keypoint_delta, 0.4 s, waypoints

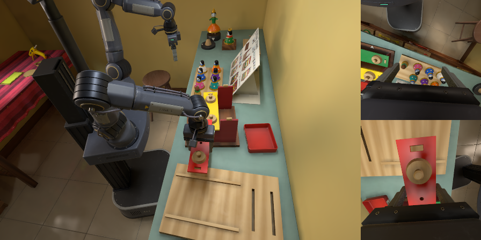R -2 695 494, 0 100 0, -99 0 17, 73. L -104 588 1077, 0 100 0, -11 0 99, 110. Base. Camera 1670, -9 72 69, 99 12 0

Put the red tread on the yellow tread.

R574457618490499505511499493 L500500500 B500500500
